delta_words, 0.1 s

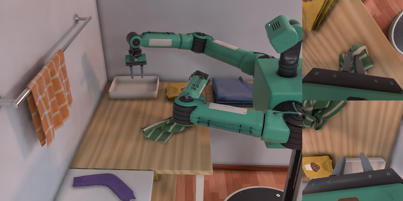R -122 804 1616, 0 100 0, -100 0 -7, 43. L 157 941 1487, -20 94 28, 53 35 -77, 10. Base. Camera 1807, -3 51 86, 100 6 0

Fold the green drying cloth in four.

R right 0 L right 1 down 2 tipaway 0 close 4 B500500500
